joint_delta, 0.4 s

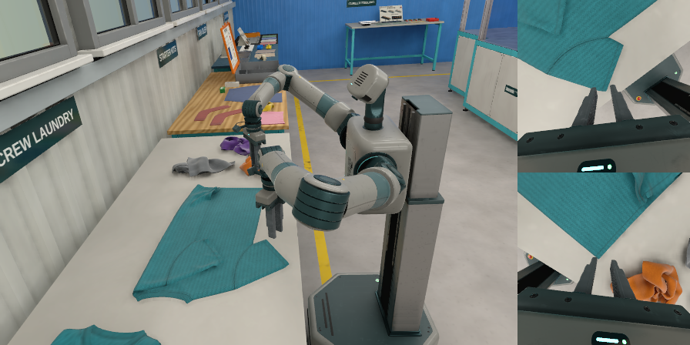R joints 123 46 -114 123 110 -79 40, 491 -229 924, 0 0 -100, 49 -87 0, 30. L joints 128 55 -114 138 110 -80 45, 402 258 923, 0 0 -100, -52 -86 0, 30. Torso joints 557. Base. Camera 361 1222 1632, 7 -89 -46, -100 -5 -6

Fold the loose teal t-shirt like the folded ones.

R474496512515479506331500 L475526505512472490295500 T499
